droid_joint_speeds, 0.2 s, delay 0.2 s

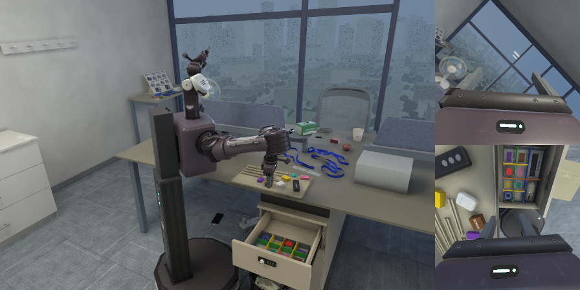R joints 118 54 -119 128 -75 9 27, 378 -208 386, 0 1 -100, -72 -69 -1, 50. L joints 78 57 -1 133 -2 -108 56, 295 441 999, 56 77 30, 46 -60 65, 110. Torso joints 595. Base. Camera -390 -1376 1179, 35 86 -38, 92 -40 -5

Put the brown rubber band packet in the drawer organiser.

[-0.17, -0.64, 0.17, -0.45, 0.03, 0.11, -0.02, 0.54, 0.02, 0.00, -0.01, 0.00, 0.00, -0.01, -0.01, 0.00, -0.001, 0.000, 0.000, 0.00]
